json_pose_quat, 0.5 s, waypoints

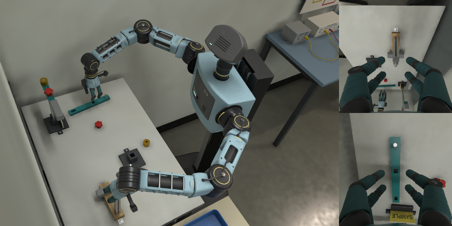R 555 -334 881, 0 0 -100, -30 95 0, 42, tips 19 -29 131, 19 29 131, -19 29 131, -19 -29 131. L 570 319 1045, 5 -30 -95, 98 18 0, 42, tips 19 29 131, 19 -29 131, -19 -29 131, -19 29 131. Base. Camera 698 829 2125, -30 -58 -76, -94 33 12
{"right": {"position": [0.555, -0.334, 0.881], "rotation": [0.001, -0.152, 0.988, 0.000], "gripper": 0.042, "thumb": [0.019, -0.029, 0.131], "index": [0.019, 0.029, 0.131], "middle": [-0.019, 0.029, 0.131], "ring": [-0.019, -0.029, 0.131]}, "left": {"position": [0.570, 0.319, 1.045], "rotation": [0.119, 0.631, 0.760, -0.101], "gripper": 0.042, "thumb": [0.019, 0.029, 0.131], "index": [0.019, -0.029, 0.131], "middle": [-0.019, -0.029, 0.131], "ring": [-0.019, 0.029, 0.131]}, "base": [0.000, 0.000, 0.000]}

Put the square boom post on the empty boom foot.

{"right": {"gripper": 0.043, "index": [0.019, 0.030, 0.131], "middle": [-0.019, 0.030, 0.131], "ring": [-0.019, -0.030, 0.131]}, "left": {"position": [0.571, 0.320, 0.970], "gripper": 0.043, "thumb": [0.019, 0.030, 0.131], "index": [0.019, -0.030, 0.131], "middle": [-0.019, -0.030, 0.131], "ring": [-0.019, 0.030, 0.131]}, "base": [0.000, 0.000, 0.001]}
